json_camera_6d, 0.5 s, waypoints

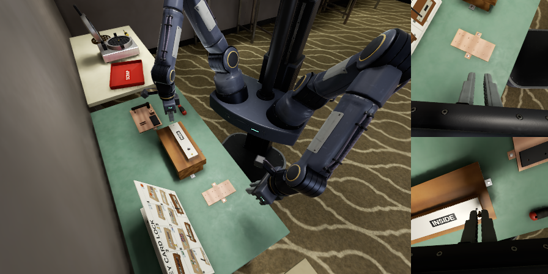R -154 -87 923, 1 65 76, -25 -74 63, 6. L 154 171 681, -37 32 87, 65 -58 49, 13. Base. Camera 783, -1 -65 -76
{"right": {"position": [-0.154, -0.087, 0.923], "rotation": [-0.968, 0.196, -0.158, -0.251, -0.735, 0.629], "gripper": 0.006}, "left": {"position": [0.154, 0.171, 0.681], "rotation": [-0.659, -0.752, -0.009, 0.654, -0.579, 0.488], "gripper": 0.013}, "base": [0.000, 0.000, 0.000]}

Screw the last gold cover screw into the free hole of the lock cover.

{"right": {"position": [-0.149, -0.076, 0.928], "rotation": [-0.947, 0.252, -0.202, -0.322, -0.720, 0.615], "gripper": 0.000}, "left": {"position": [0.154, 0.171, 0.681], "rotation": [-0.659, -0.752, -0.010, 0.654, -0.579, 0.487], "gripper": 0.013}, "base": [0.000, 0.000, 0.000]}
